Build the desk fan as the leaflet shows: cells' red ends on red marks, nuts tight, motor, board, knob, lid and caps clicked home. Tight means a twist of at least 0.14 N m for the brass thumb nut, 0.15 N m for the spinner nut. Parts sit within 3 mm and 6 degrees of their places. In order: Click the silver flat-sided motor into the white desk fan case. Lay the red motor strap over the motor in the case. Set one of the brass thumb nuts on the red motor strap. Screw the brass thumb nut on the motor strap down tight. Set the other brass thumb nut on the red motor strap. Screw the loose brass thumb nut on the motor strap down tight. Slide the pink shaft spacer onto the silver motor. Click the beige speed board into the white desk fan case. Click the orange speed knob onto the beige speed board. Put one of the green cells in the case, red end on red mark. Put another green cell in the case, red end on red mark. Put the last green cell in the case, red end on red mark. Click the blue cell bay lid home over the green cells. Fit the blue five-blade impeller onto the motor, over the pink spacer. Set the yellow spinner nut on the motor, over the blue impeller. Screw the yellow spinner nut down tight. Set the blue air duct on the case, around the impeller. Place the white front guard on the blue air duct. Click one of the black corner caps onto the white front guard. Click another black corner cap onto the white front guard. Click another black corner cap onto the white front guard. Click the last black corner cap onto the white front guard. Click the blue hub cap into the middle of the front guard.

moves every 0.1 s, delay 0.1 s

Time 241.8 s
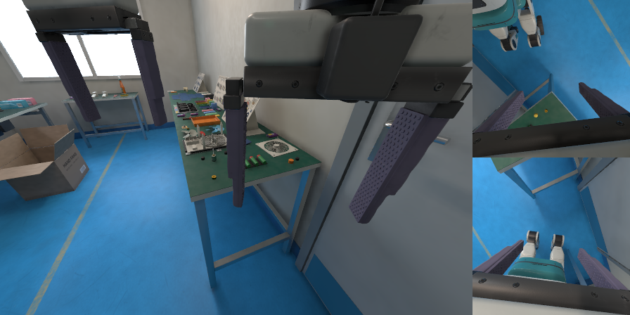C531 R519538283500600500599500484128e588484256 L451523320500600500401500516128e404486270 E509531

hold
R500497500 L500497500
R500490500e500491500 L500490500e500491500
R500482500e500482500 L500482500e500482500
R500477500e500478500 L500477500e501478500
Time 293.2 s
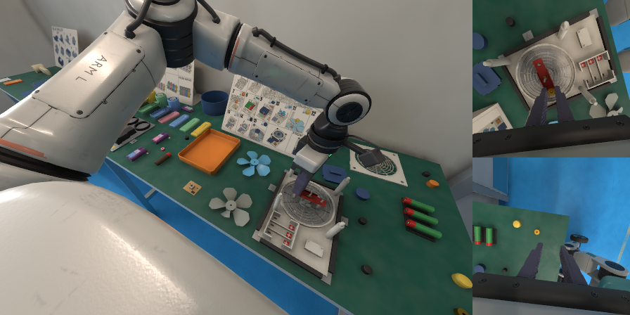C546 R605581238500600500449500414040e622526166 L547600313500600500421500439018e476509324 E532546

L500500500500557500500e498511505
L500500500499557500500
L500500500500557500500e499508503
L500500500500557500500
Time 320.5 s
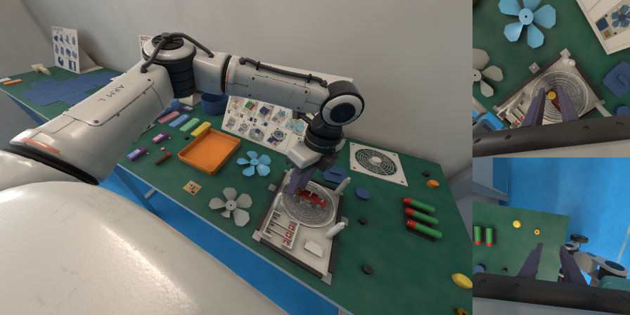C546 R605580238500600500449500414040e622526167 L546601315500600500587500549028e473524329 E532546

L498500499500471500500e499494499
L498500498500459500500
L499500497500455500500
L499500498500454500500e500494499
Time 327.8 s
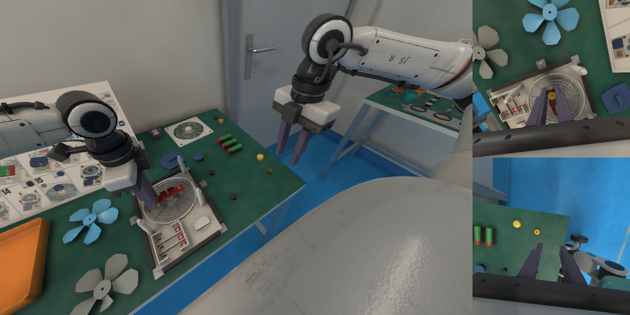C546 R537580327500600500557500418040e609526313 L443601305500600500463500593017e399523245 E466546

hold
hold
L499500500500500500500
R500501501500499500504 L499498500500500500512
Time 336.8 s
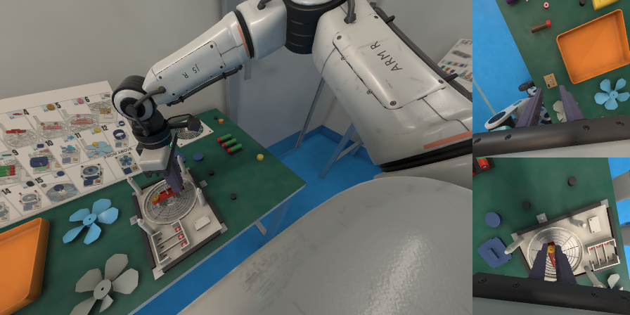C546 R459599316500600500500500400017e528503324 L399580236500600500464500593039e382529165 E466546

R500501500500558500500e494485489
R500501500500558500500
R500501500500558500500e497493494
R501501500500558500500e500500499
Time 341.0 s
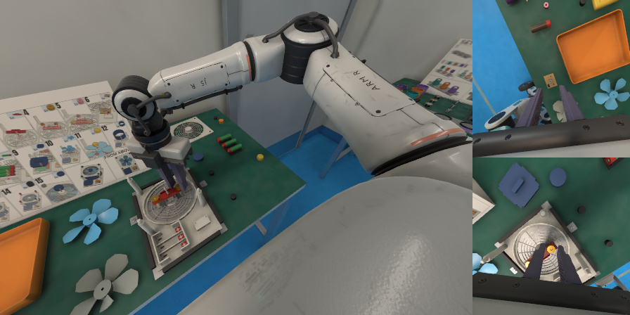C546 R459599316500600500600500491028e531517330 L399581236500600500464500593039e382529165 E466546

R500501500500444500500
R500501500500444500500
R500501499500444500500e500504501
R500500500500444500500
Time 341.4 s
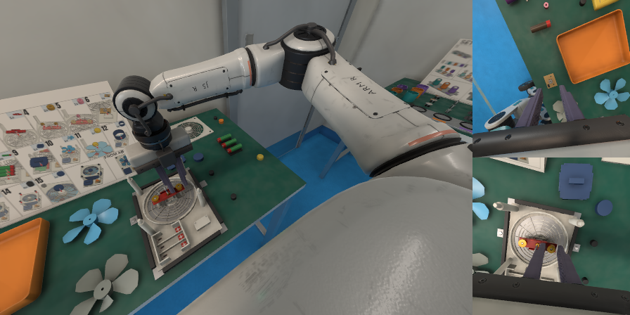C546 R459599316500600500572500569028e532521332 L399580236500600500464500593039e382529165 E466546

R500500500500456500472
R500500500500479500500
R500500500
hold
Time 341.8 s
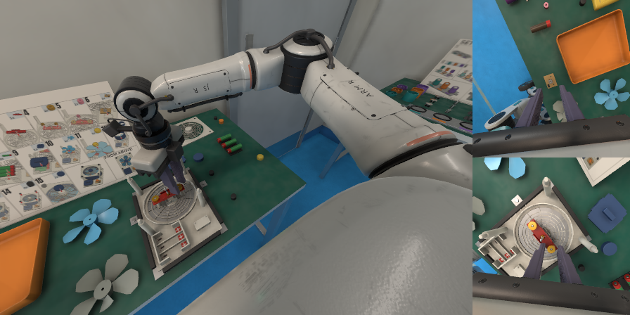C546 R459599316500600500519500598028e532523332 L399581236500600500464500593039e382529165 E466546

hold
hold
R500500500500513500500
R500500500500537500500
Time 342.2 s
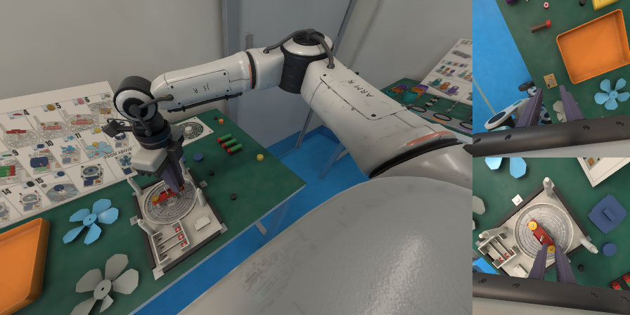C546 R459599316500600500519500598017e532523332 L399581236500600500464500593039e382529165 E466546

R500500500500553500500e498493498
R500500500500558499500
R500500500500559500500
R500500500500559500500
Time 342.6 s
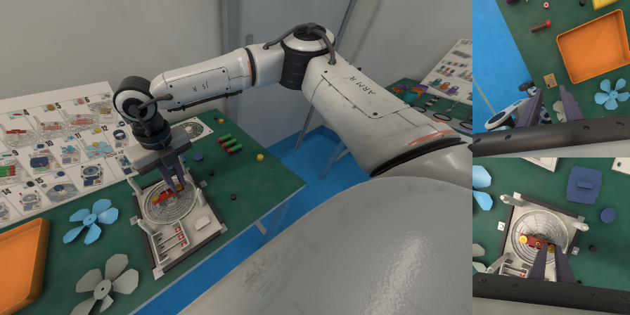C546 R459599316500600500578500563017e531520331 L399581236500600500464500593039e382529165 E466546

R500500500500558500500e499491497
R500500500500558500500
R500500500500559500500
R500500500500559500500
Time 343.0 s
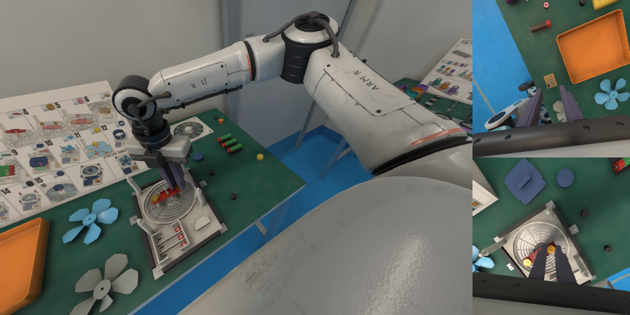C546 R459599316500600500598500479017e531517330 L399580236500600500464500593039e382529165 E466546

R500500500500559500500e497489496
R500500500500559500500
R500500500500558500500
R500500500500558500500
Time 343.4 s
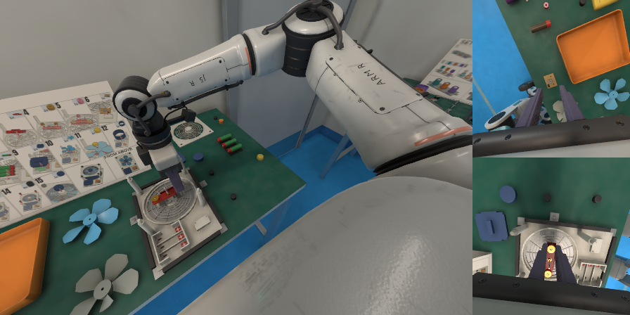C546 R459599316500600500545500411017e530513329 L399580236500600500464500593039e382529165 E466546

R500500500500559500500e498489495
R500500500500559500500
R500500500500559500500
R500500500500559500500e496487493
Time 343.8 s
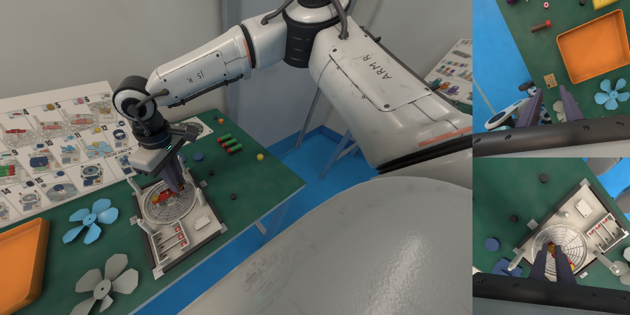C546 R459599316500600500459500409017e530509327 L399580236500600500464500593039e382529165 E466546

R500500500500558500500
R500500500500558500500
R500500500500559500500
R500500500500559500500e495485489
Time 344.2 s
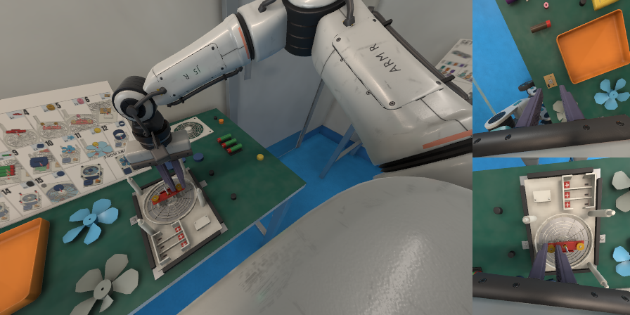C546 R459599316500600500403500474017e528504324 L399580236500600500464500593039e382529165 E466546

R500501500500559500500
R500501500500559500500
R500501500500558500500
R500501500500558500500
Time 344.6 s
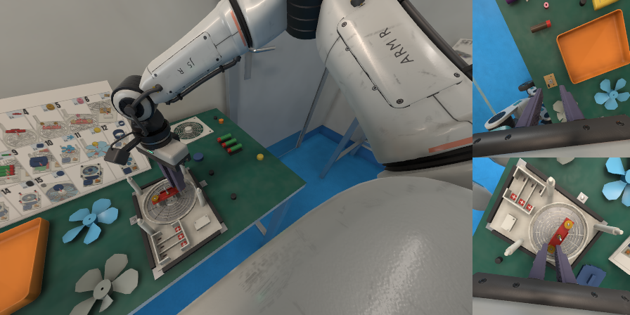C546 R459599316500600500420500560017e526497319 L399580236500600500464500593039e382529165 E466546

R500501500500545500500
R500501500500522500500
hold
hold
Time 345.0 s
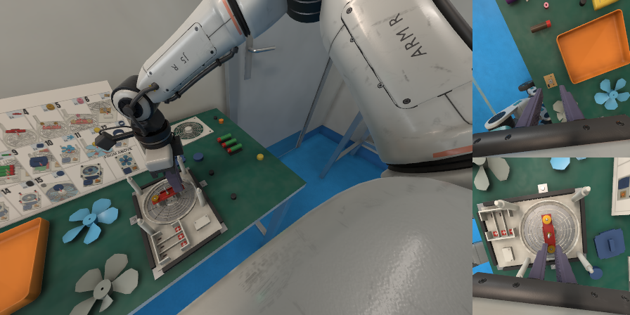C546 R459599316500600500471500596017e523493315 L399580236500600500464500593039e382529165 E466546

R500500500500499499510
hold
hold
hold
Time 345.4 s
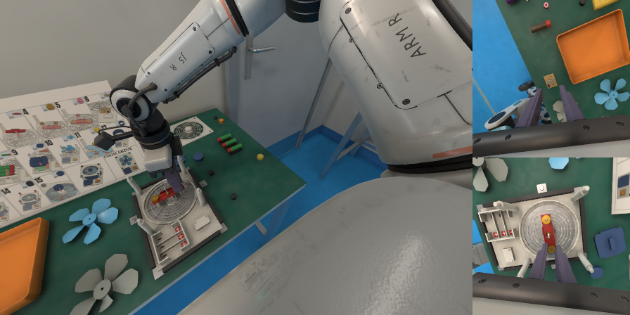C546 R459599316500600500471500596017e523493315 L399580236500600500464500593039e382529165 E466546

R500500500500496500500
R500499500500475500500
R500499500500453500500
R500500500500443500500
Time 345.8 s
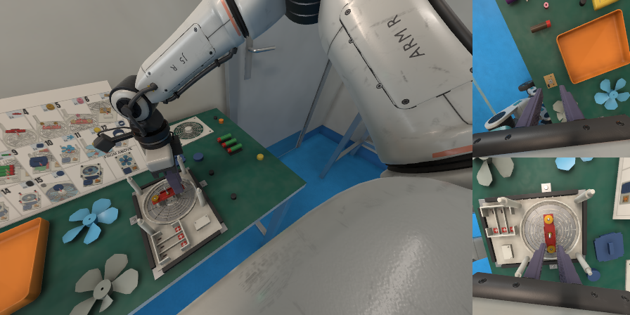C546 R459599316500600500456500590027e524494316 L399580236500600500464500593039e382529165 E466546

R500500500500442500500
R500500500500442500500
R500500500500441500500e506512510
R500500500500441500500
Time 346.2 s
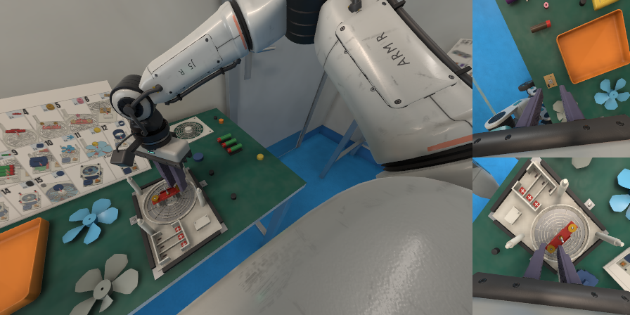C546 R459599316500600500403500524027e527500322 L399580236500600500464500593039e382529165 E466546

R500500500500441500500
R500500500500442500500
R500500500500442500500e504510506
R500500500499441500500
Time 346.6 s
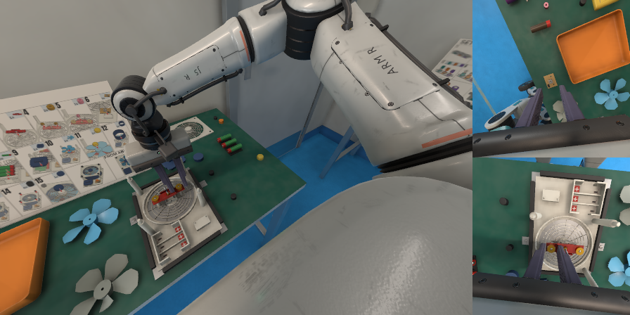C546 R459599316500600500421500439027e529506326 L399580236500600500464500593039e382529165 E466546

R500500500499441500500
R500500500500442500500
R500500500500442500500e502508504
R500500500500441500500
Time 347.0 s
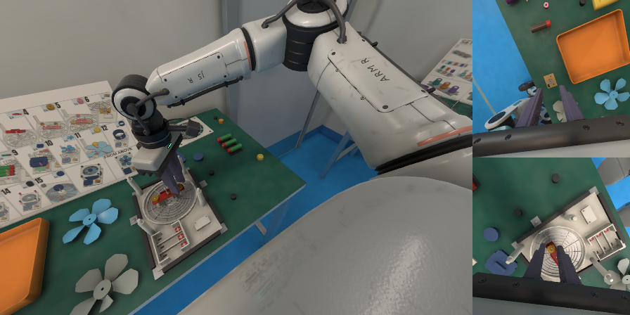C546 R459599316500600500497500400027e530511328 L399580236500600500464500593039e382529165 E466546

R500501500500441500500
R500501500500441500500
R500500500500441500500e501507502
R500500500500442500500
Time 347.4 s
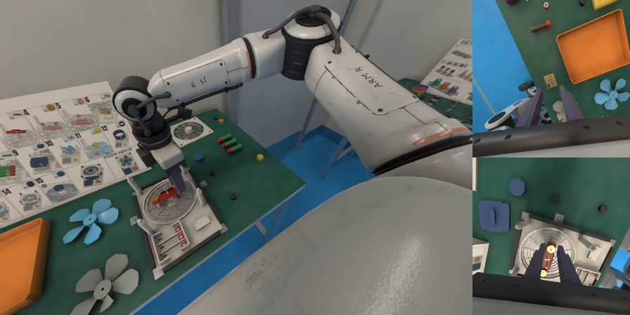C546 R459599316500600500576500435027e531516330 L399581236500600500464500593039e382529165 E466546

R500500500500442500500
R500500500500441500500
R500500500500441500500e499505501
R500501500500442499500
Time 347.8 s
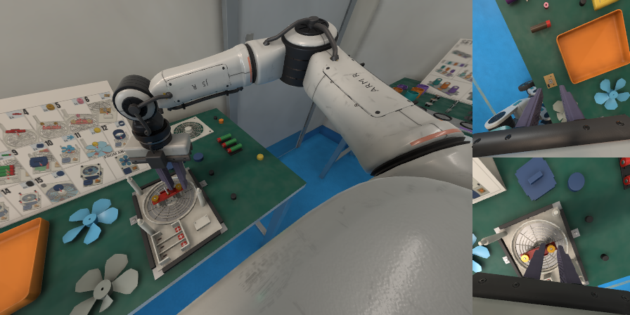C546 R459599316500600500598500519027e532519331 L399580236500600500464500593039e382529165 E466546

R500501500500442500500
R500501500500441500500
R500500500500445500472
R500500500500466500500
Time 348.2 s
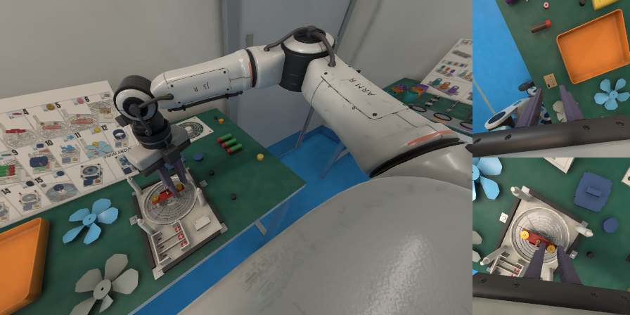C546 R459599316500600500548500588027e532522332 L399580236500600500464500593039e382529165 E466546

R500500500500488500500
hold
hold
R500500500
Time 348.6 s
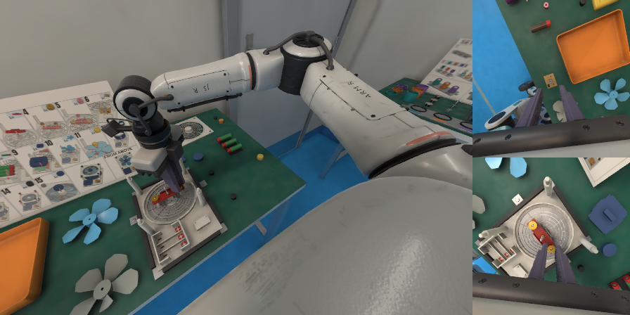C546 R459599316500600500519500598018e532523332 L399580236500600500464500593039e382529165 E466546

R500500500501504500500
R500500500501525500500e498492498
R500500500500547500500
R500500500500557500500
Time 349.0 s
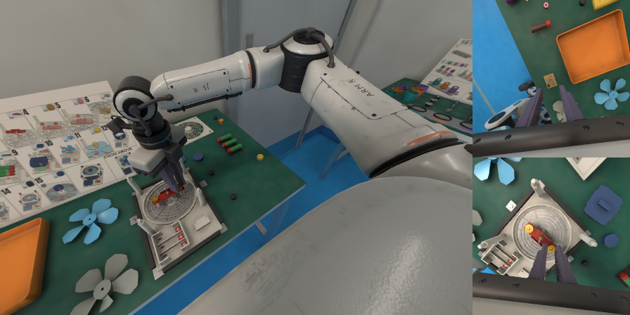C546 R459599316500600500543500590017e532522332 L399580236500600500464500593039e382529165 E466546

R500500500500559500500
R500500500500559500500
R500500500500559500500e498490497
R500500500500559500500
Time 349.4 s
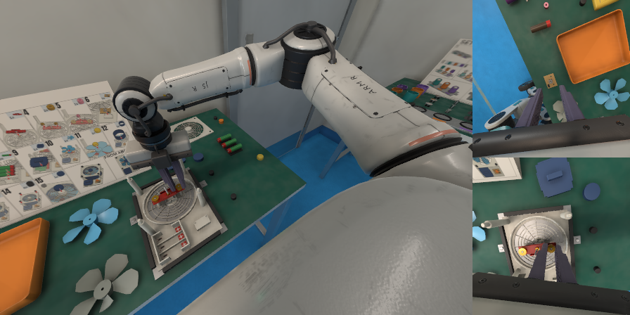C546 R459599316500600500597500523017e531520331 L399580236500600500464500593039e382529165 E466546

R500500500500559500500
R500500500500559500500
R500500500500559500500
R500500500500559500500e499491497
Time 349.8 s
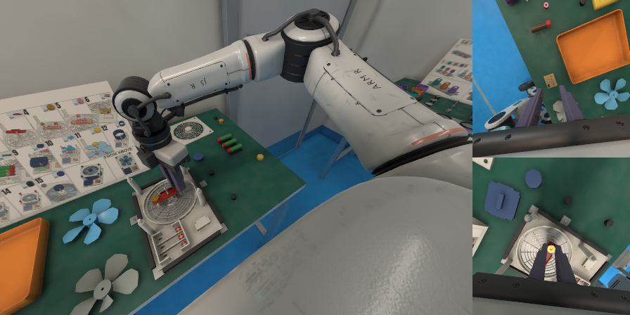C546 R459599316500600500579500438017e531517330 L399580236500600500464500593039e382529165 E466546

R501500500500559500500
R501500500500559500500e499489496
R500500500500558500500
R500500500500558500500
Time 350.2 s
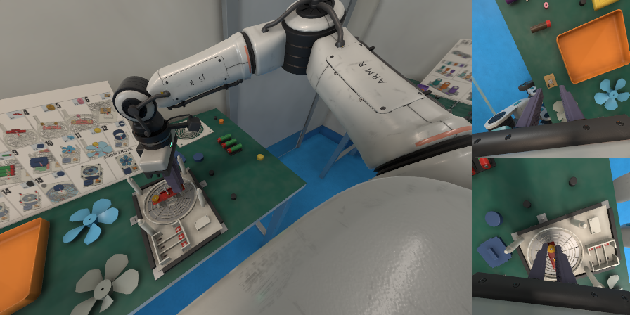C546 R459599316500600500501500400017e530512329 L399581236500600500464500593039e382529165 E466546

R500500500500559500500e498488494
R500500500500559500500
R500500499500559500500
R500500499500559500500
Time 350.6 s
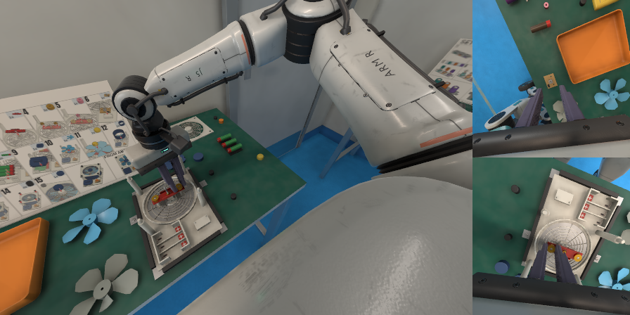C546 R459599316500600500423500436017e529507326 L399580236500600500464500593039e382529165 E466546

R500500500500559500500e496486492
R500500500500559500500
R500500500500559500500
R500500500500559500500
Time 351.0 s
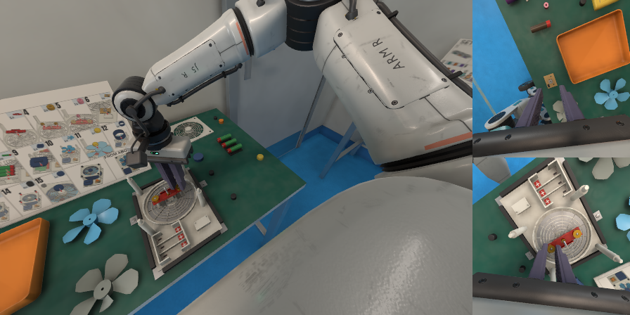C546 R459599316500600500402500520017e527502323 L399580236500600500464500593039e382529165 E466546

R500500500500559500500
R500500500500559500500e492483485
R500500500500554500500
R500500500500534500500
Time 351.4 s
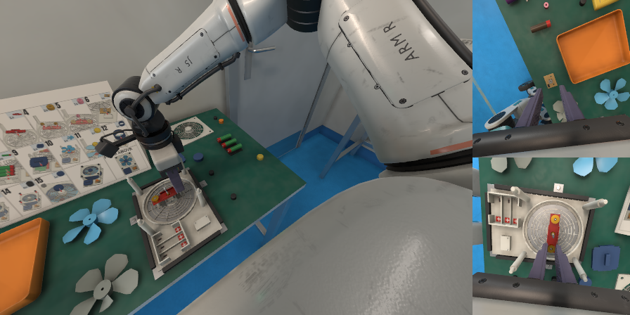C546 R459599316500600500454500589017e525496318 L399580236500600500464500593039e382529165 E466546

hold
hold
hold
R500500500500500499510
hold
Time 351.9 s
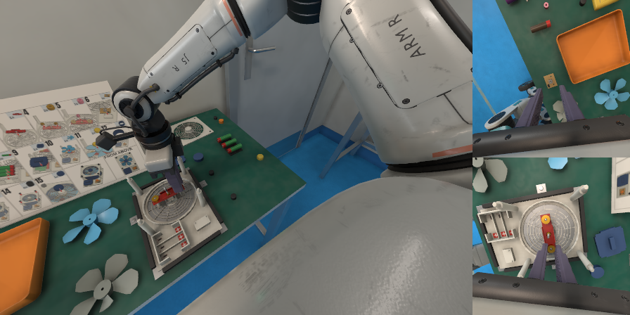C546 R459599316500600500472500596017e524493316 L399580236500600500464500593039e382529165 E466546

R500500500500500500500
hold
R500500500500487500500
R500498500500463500500
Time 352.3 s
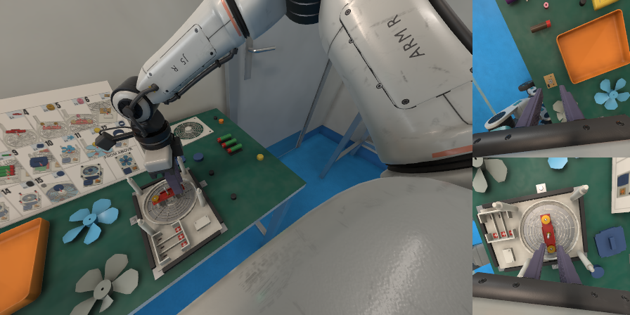C546 R459599316500600500472500596027e523493316 L399580236500600500464500593039e382529165 E466546

R500498500500446500500
R500499500500442500500
R500500500500441500500
R500500501500441500500
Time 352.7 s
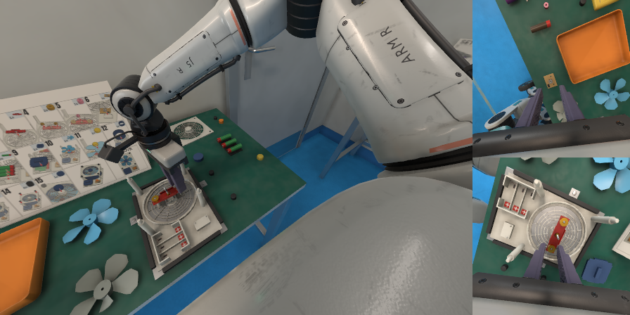C546 R459599316500600500417500556027e526498320 L399580236500600500464500593039e382529165 E466546

R500501501500441500500
R500501500500441500500
R500500500500442501500
R500500500500442501500e504510506
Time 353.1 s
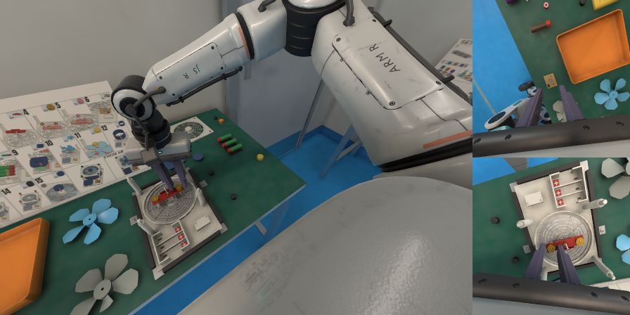C546 R459599316500600500405500470027e528505325 L399580236500600500464500593039e382529165 E466546

R500500500500441500500
R500500499500441500500
R500500500500441500500
R500500500500441500500e501509504
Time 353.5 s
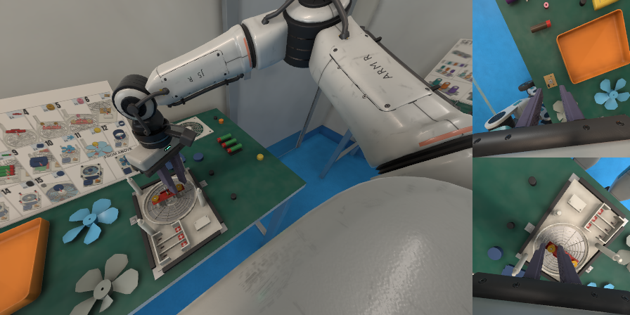C546 R459599316500600500464500407027e530510328 L399580236500600500464500593039e382529165 E466546

R499500500500441500500
R500500500500441500500
R500500500500442500500
R500500500500442500500e500507502
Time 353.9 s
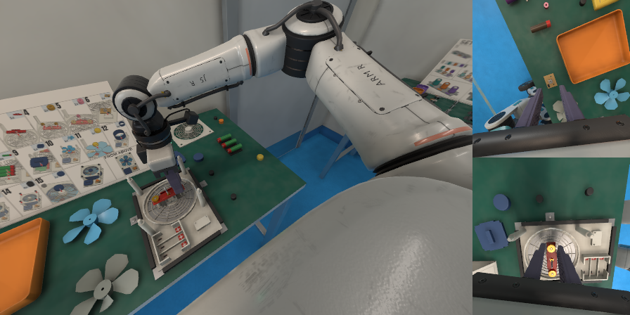C546 R459599316500600500550500414027e531515330 L399581236500600500464500593039e382529165 E466546

R500501500500441500500
R500500500500441500500
R500500500500441500500
R500500500500441500500e500505501
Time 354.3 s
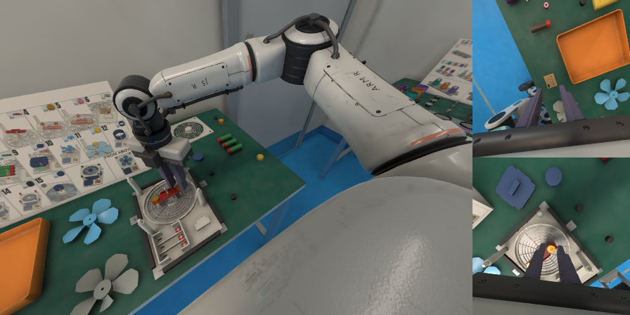C546 R459599316500600500599500485027e531518331 L399580236500600500464500593039e382529165 E466546

R500501500500441500500
R500501500500441500500
R500501500500441500500
R500501500501441500500
